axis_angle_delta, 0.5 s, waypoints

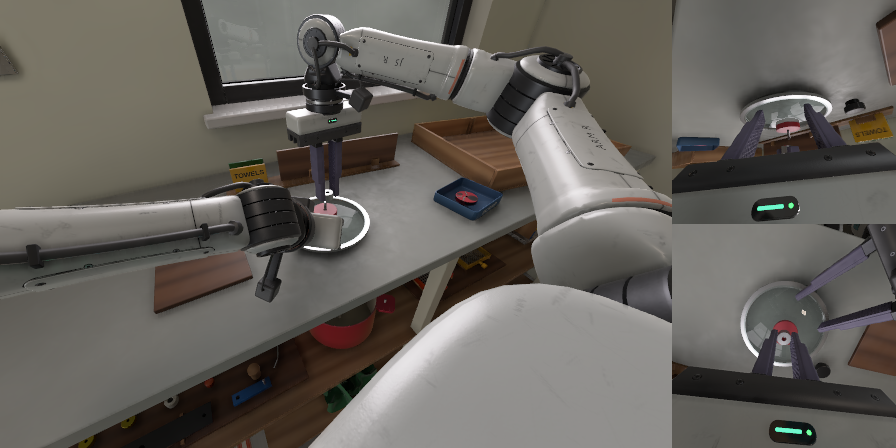R 479 -355 93, -1 0 -100, 16 99 0, 23. L 441 -293 37, 43 -58 -69, 81 59 0, 70. Camera 132 -57 377, 57 -53 -63, -68 -73 0

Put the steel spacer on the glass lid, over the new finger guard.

right position: 0.8 0.2 -0.9; rotation: 0.25 -0.97 0.02 0.4; gripper: 1.7
left position: -0.1 0.1 -1.1; rotation: 0.61 0.79 -0.04 1.3
